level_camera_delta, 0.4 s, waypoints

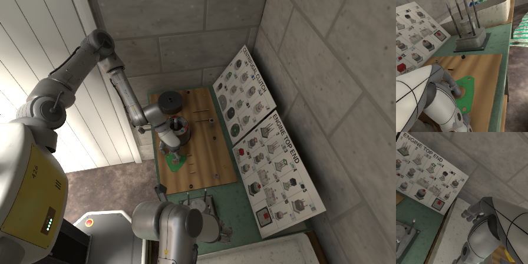R 31 730 169, 0 100 0, 100 0 7, 104, tips 9 -10 133, 25 112 135, 7 113 135, -11 113 131. L -112 1026 574, -12 98 -16, -82 0 57, 24, tips 15 -22 122, 17 -79 124, 7 -47 80, -11 -43 71. Base. Camera 1041, 2 82 57, 100 -2 0

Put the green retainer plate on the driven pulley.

R500500500500500500500 L500504500500500500499t500498500i499501500m500500500r500499500 B500500500
